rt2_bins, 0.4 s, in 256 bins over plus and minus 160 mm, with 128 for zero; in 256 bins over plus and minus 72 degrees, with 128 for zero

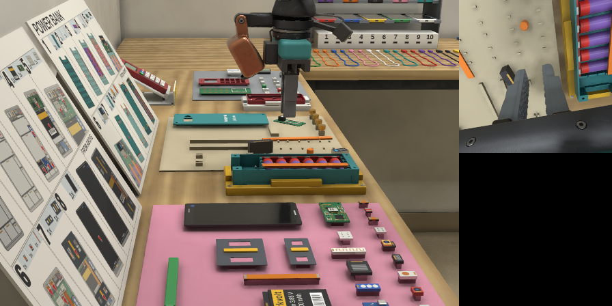R 720 -299 921, 1 1 -100, -26 96 1, 18. Camera 606 818 1208, 18 -93 -31, -98 -19 1

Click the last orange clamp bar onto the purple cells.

0 150 71 110 128 129 130 214
